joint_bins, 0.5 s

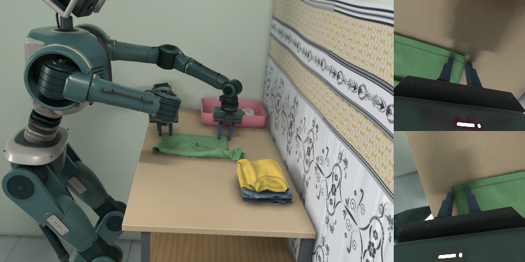R joints 74 -8 -98 86 -114 62 12, 347 209 16, 9 37 -92, 100 -7 7, 30. L joints 83 20 -102 55 91 -80 -58, 583 190 14, -5 9 -99, 100 -4 -6, 30. Torso joints 342. Base. Camera 340 -1358 646, 8 93 -37, 100 -6 6

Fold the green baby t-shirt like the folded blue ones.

128 128 129 125 129 127 124 31 128 132 128 135 128 128 131 33 128 128 128 128
